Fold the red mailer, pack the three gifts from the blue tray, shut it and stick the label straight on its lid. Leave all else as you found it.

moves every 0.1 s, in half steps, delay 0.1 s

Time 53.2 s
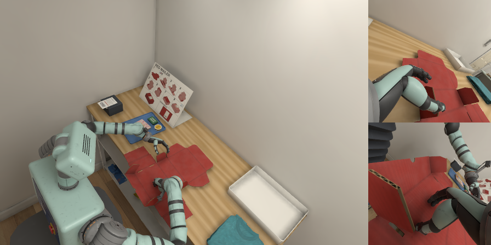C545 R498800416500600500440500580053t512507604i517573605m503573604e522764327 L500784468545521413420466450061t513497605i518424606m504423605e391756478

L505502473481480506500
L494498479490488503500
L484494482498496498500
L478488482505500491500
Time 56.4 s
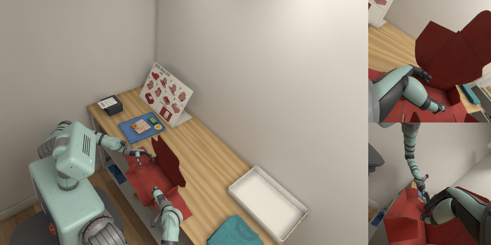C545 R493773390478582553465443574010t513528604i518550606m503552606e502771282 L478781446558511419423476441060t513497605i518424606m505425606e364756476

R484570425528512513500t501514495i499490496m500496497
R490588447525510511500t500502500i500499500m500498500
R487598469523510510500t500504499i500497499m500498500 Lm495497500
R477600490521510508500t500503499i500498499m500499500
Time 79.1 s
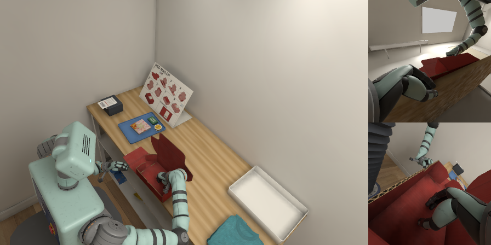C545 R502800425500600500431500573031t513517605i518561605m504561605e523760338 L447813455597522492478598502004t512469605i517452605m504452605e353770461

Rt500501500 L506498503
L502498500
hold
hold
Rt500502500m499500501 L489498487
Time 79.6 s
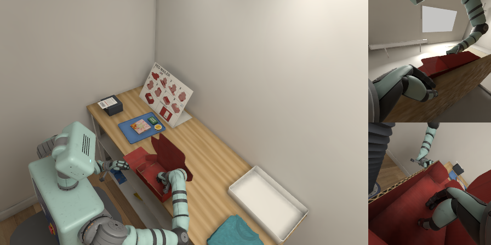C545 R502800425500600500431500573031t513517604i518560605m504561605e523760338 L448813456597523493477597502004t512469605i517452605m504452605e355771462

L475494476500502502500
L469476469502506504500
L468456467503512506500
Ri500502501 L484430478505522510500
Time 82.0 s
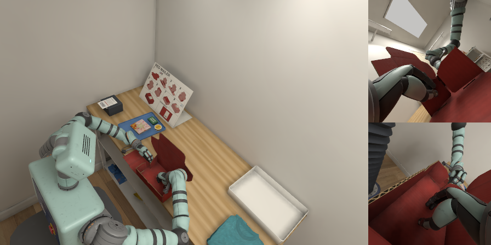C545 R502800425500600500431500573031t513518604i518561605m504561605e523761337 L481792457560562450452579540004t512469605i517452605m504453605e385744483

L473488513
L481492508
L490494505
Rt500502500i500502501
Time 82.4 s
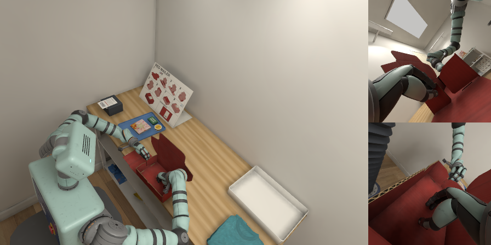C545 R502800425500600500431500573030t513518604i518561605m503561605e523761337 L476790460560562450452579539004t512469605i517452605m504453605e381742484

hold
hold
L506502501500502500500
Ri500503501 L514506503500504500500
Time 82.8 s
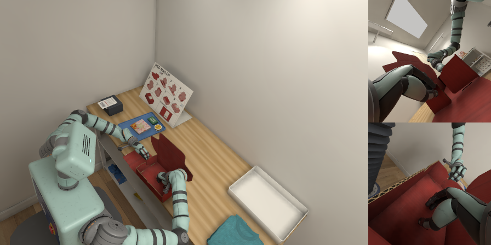C545 R502800425500600500431500573030t513518604i518561605m503561605e523761337 L476790460560562449453579540004t512469605i517452605m504453605e381741484

Rt500502501 L522508496
L525508489
L526504481500498500500
L523500473
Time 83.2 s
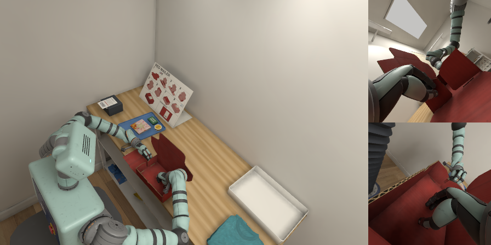C545 R502800425500600500431500573030t513519605i518561606m503561605e523761337 L481792459559562448453579540004t512469605i517452605m504453605e385744484

L518500478500498500500
Rt500501500 L512498485
hold
L500498500m499499500
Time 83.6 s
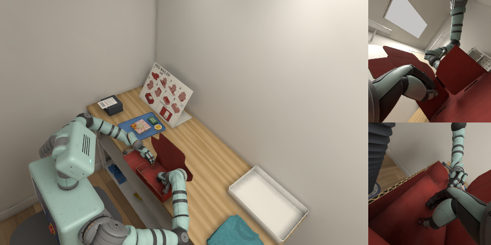C545 R502800425500600500431500573030t513519605i518561606m503561605e523760338 L484792455560561449453579540004t512469605i517452605m504453605e388745483

Rt500500499 L495498507
L487498513
L476496521m500499500
L468492521
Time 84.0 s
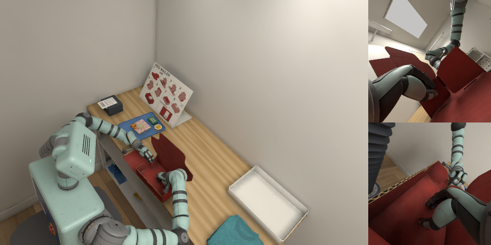C545 R502800425500600500431500573030t513518604i518560605m503561605e523761337 L482792457560561449453579540005t512469605i517452605m503452605e387745483

Ri500504500 L471488515
L477486506
Rm501500500 L486492501
Rt500500501i500504501 Lm500501500
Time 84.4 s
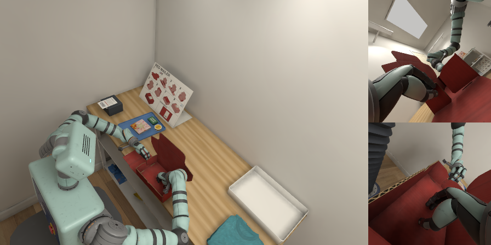C545 R502800425500600501431500573031t513518604i518561605m503561605e522761337 L476790460560562449453579540005t512469605i517452605m503452605e381742484

Rt500502500i500500501
Rt500506500i500497500m500498500
Rt501509498i500495499m500497499
Rt501507499
Rt500505500i500497500m500499500
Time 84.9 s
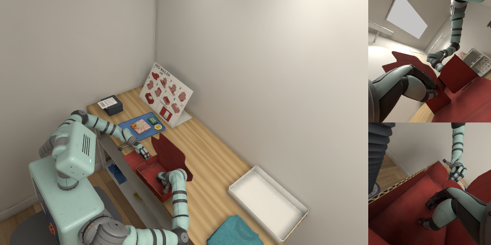C545 R502800425500600500431500573028t513519604i518560605m504559604e523761337 L476790460560561449453579540004t512469605i517452605m503452605e381742484

R502512496t500501500i500498500 L508500499
Ri500499500m500501500 L516502496502502500500
Rt500499500m500501500 L527504489508502499500
L534504480516500494500
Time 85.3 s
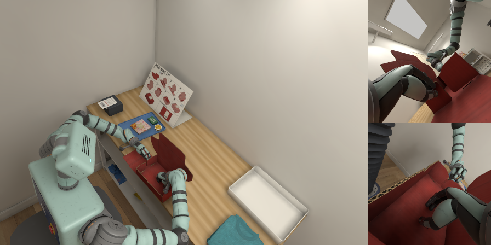C545 R502800425500600500431500573026t513521604i518560605m504559604e522761338 L478791460560562449454579541004t512469605i517452605m503452605e383743484

Ri500500501m500501501 L537502470525496491500e518502500
Rt500499501 L539498466533490489500m500499500e510502499
L543496471535488486500e510508497
Ri500501500 L546496479533488485500
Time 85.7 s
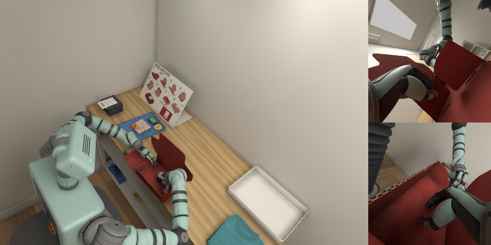C545 R502800425500600500431500573026t513520604i518559605m504559605e523761338 L487792454566566465457572554004t512469605i517452605m503453605e386744484

Rt500498500 L543500491527490487500
L538500498519492492500m501498501
L526498501512494495500
L514498503506496497500
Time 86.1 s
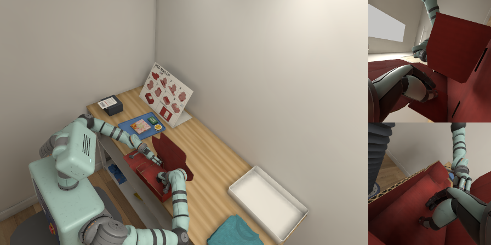C545 R502800425500600500431500573027t513520604i518560605m504560605e523761338 L496792453574565481459565564004t512469605i517452605m504454604e389747482

L508498501
Lm500496502
L502498500
L498498500m499495503
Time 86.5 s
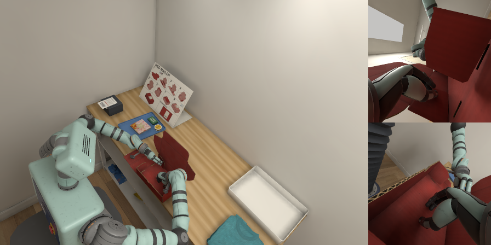C545 R502800425500600501431500573027t513520604i517559605m504559605e523761338 L497792454574565484458564564004t512469605i517452605m504454604e390747482

Rt500499501 L486498497492504503500
L470498497485506508500
L456496503477510510500m499498501
L447498512469512513500m499500500
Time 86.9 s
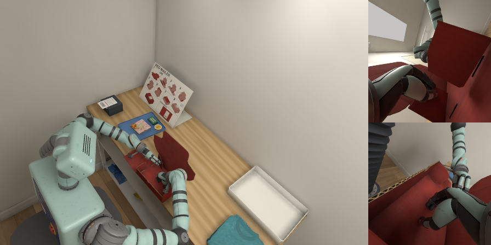C545 R502800425500600500431500573027t513521604i517560605m504560605e523761338 L492792453571566476458567561006t512470605i517452605m503449607e388746483

L448498523463514516500
L451498531461514516500m500501499
L457494527469510513500m501502499
L462492518479506508500m501502499
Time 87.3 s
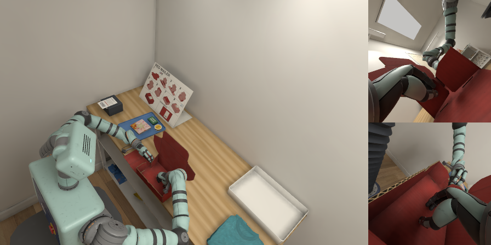C545 R502800425500600500431500573026t513521604i517560605m504560605e523761338 L481791458561563453455577546006t512470605i517452605m503450606e385743484

Rm500501500 L471492507488504505500
Rt500498500 L482494500m500501499
L494494499500500500500
L500496498
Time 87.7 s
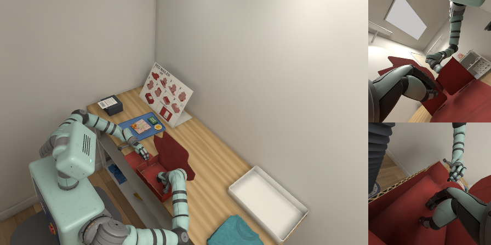C545 R502800425500600500431500573027t513521604i517560605m504560605e523761338 L475790459558562447454579541005t512470605i517452605m504452605e382741485

Rt500498501
Rt500500501i500500501
Rt500501500i500499500 L498498496
L485502491500494496500
Rt500500501 L469506487497488492500
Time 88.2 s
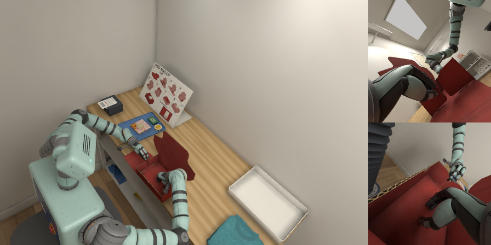C545 R502800425500600500431500573027t513521604i517560605m504560605e523761338 L474790459559561447454579541005t512470605i517452605m503452605e381741485

Rt500499501i500500501 L443512476493478487500
Rt500500501 L422516466490470481500
Rt500499500 L410520461490466477500e398536462
L405524458489464475500
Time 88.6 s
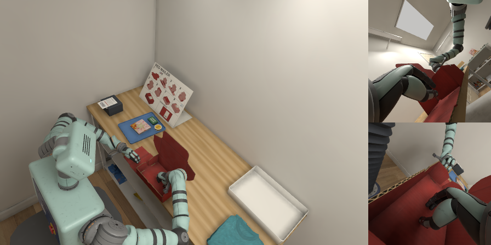C545 R502800425500600500431500573027t513521604i517559605m504561605e523761338 L461793454574551457457586528005t512470605i517452605m503452605e365746481

Rt500499500 L414532463489462475500
Ri501501500 L427544471490462477500
L450560485492466477500
Rt500499500 L476572500492468479500
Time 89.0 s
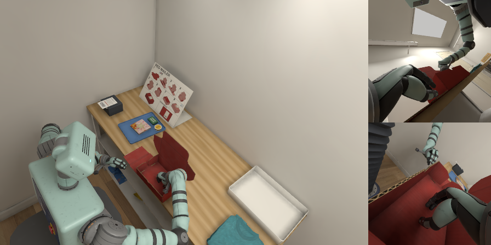C545 R502800425500600501431500573027t512520604i517559605m504561605e523761338 L444801447591534477468594510005t512470605i517452605m503452605e347756469

Rt500498501 L504560516492476485500
L523540526495484490500
Rt500499500 L531520531
L531504529
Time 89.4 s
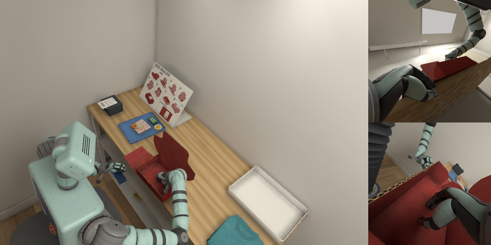C545 R502800425500600500431500573027t513520604i518559605m504561605e523761338 L445813452597522491478598502005t512470605i517452605m503452605e349771458

L522498518
Rt500500501 L511498507
Rt500502500i500499500m500499500
Rt500503500
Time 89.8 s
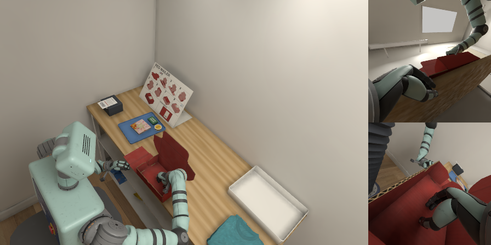C545 R502800425500600500431500573027t513520604i518559605m504560605e523761338 L449813456597523491478597502005t512470605i517452605m503452605e353773459

Rt500502500
Rt500501500
Rt500500501i500500501 Lt500503500i500497500m500497500
Rt500499501m500500501 L500494500t500508500i500491500m500492500
L500492498t500513500i500486500m500487500
Rm500501500 L498488498t501517500i500483500m500483500
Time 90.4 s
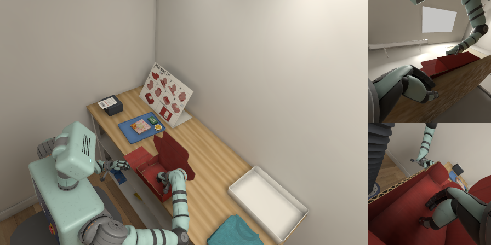C545 R502800425500600500431500573026t512521604i517559605m504560605e523761338 L449812456597523491477597502014t512474605i517447605m503447605e353773459

Rt500498500i500501500 L496484498t500519499i500482500m500483500
L496482498500500502500t500516500i500485500m500480500
L496480498500502502500i500491500m500482499
L496476500500504504500m500486499
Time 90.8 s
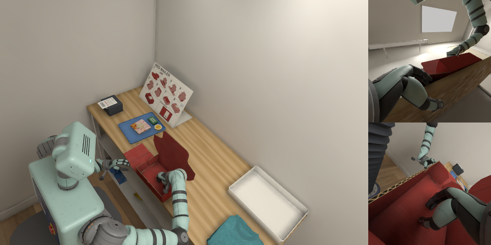C545 R502800425500600500431500573027t512520604i517559605m504560605e523761338 L448809456597524491476597502054t512494605i518427605m504427605e351771460

L498472502501506506500m500491499e494470523
L501470506501508508500
L503470508501512510500m500498500
L505470508503516514500
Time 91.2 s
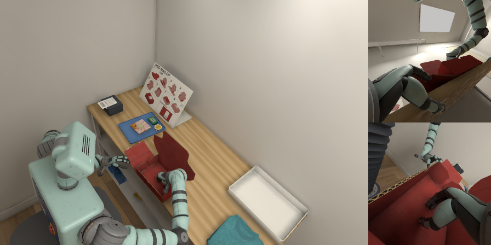C545 R502800425500600500431500573027t512520604i517559605m504560605e522761338 L447804457595529486472596504063t512497605i518425605m504418604e349764464

L507468509504518516500m500501501
L513462511504522516500m500502501
L517458510506528517500m500503501
L522458514508530519500m500503500
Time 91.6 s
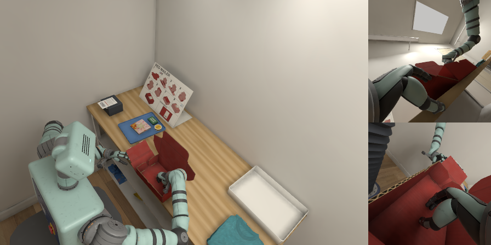C545 R502800425500600500431500573027t512520604i517559605m504560605e522761338 L449797459588540473462592511062t512497605i518425605m504421605e350754472

L526456515508530519500
Rt500499501 L532454515508532517500m500501500
L538454514510532515500
L542458514510528515500
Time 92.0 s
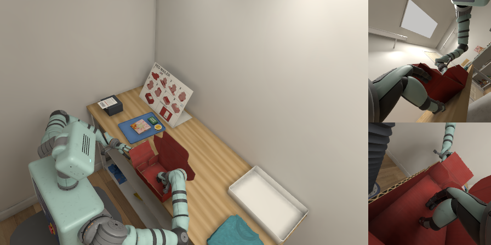C545 R502800425500600500431500573027t512520604i517559605m504560605e523761338 L455789462573553457454585527060t512497605i518425605m504425605e357741480

L545460511507526513500m499500500
L547462505507524509500
L546466501507518507500
L543472491505514506500
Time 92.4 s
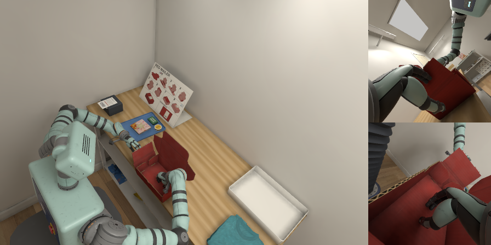C545 R502800425500600500431500573027t512520604i517559605m504560605e523761338 L464781464559562448454579541059t512497605i518425605m503425605e368734485

L539480484504508504500
Rt500498500 L536486474502504502500i500498500m501500500
L533488468502502502500
L533492464505500506500
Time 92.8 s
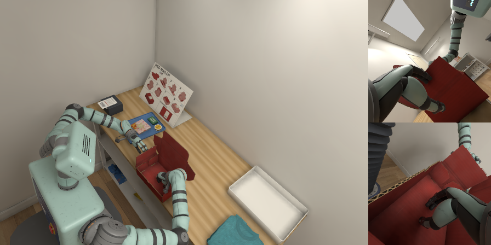C545 R502800425500600500431500573027t512520604i517559605m504560605e523761338 L472777460554564446454576545059t512497605i518426605m503425605e376733486

L531496465507498507500
Rt500499501 L529502465513500513500
Rt500500501 L529506467518500518500
L525512471523500524500i501497500
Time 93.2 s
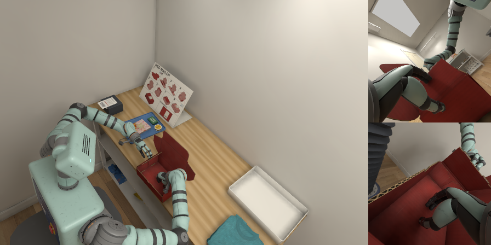C545 R502800425500600500431500573027t512520604i517559605m504560605e523761338 L478778453548572451449569551059t512497605i517426605m504425605e381731487

L520516478527500527500
L516518482529500527500i501500500
Rt500499500 L513520487527500525500i500501500
Rt500498500 L507518491525500524500m499498500
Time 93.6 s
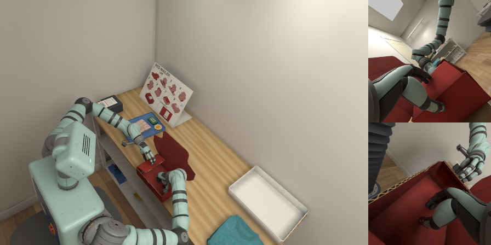C545 R502800425500600500431500573027t512521604i517559605m504561605e523761338 L482782449533588466437547562060t512497605i518424606m504426605e390721487

L504514496522500522500
L502508498514500515500
L502502498507500507500
hold
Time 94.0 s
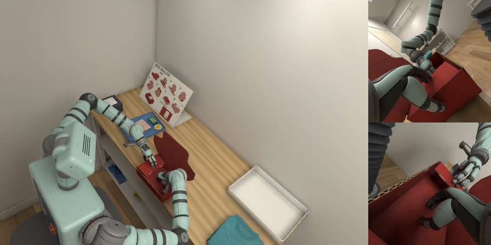C545 R502800425500600500431500573027t512521604i517559605m504560605e523761338 L482785449521595478432531567061t512497605i518424605m503424605e398712486

Rt500499501
hold
Lm501501501
L500500500502500500500t500499500i500502500m501503501
L502502498506500501500t500497500i500504500m501505500
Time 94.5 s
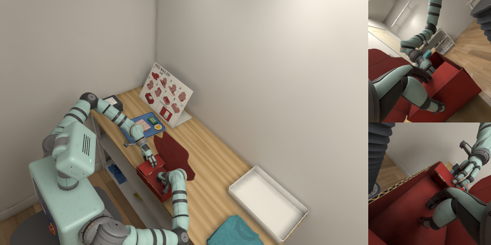C545 R502800425500600500431500573027t512521604i517560605m504561605e523761338 L482785449521596479432530567061t512497605i518424605m503424605e399711486

Rt500498500 L504504496512500503500i500504500m500505500
L505508493516500502500t500497500i500504500m500505500
L505510491520498502500t500497500i500505500m500505500
L503512494522498500500t500497500m500505500
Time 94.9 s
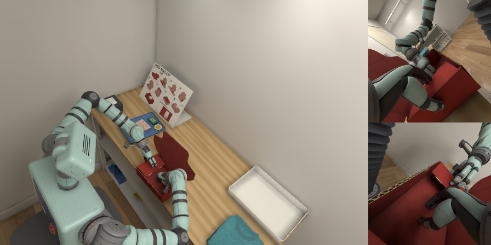C545 R502800425500600500431500573027t512520604i517559605m504560605e523761338 L483787448520597488432522570053t512494605i518429605m504428605e402708485

L502512496520498500500t500501500i499500500m500501500
Rt500500501 L498516498520498502500t501494500i499503500m500501500
Ri501500500 L496518498520498502500
L498516500520498500500t500494500i500504500m500502500
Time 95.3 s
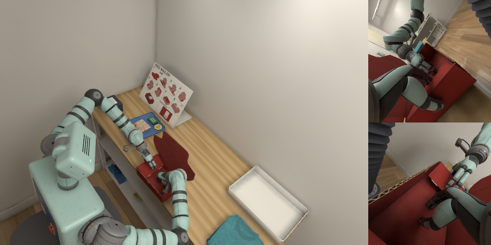C545 R502800425500600500431500573027t512521604i517559605m504560605e522761338 L482790448520598504430511571048t513492605i517431605m504431605e408701482

L496516500518498498500t500494499i500505499m500504499
Rt500499500 L496516500516498496500
Rt500498500 L496514500516498494500t500494500i500505500m500504500
Ri500500501 L494512503514498495500t500495500i500505500m500503500
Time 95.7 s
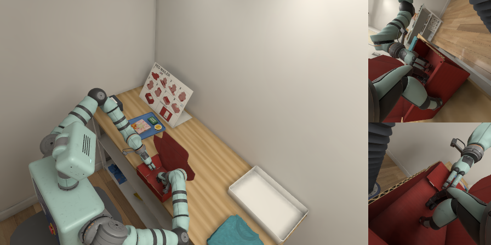C545 R502800425500600500431500573027t512521604i518560605m504561605e523761338 L482794449522596517429503571040t513487604i517436604m504434605e414697479

L494510503511500493500t500495500m500503500
L494508503511500491500t500495500i500505500m500504500
L492508503511500491500t500495499i500505500m500504500
L494504503511500491500t501494499i500506500m500504500
